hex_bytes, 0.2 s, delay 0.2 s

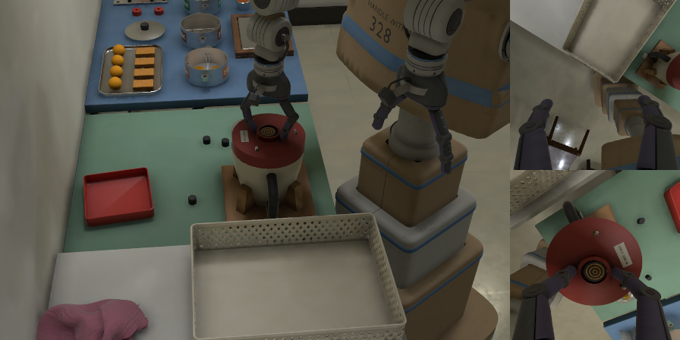R 26 908 1197, 0 100 0, -91 0 42, 52, tips 0 -37 146, 0 32 147. L 256 722 912, 0 100 0, -63 0 78, 126, tips 0 75 146, 0 -74 147. Base. Camera 1103, 0 65 76, 100 0 0

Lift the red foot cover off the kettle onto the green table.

808806808800800800C1280088F7E580073D7BF800800800800800800000800800800800800800800800800
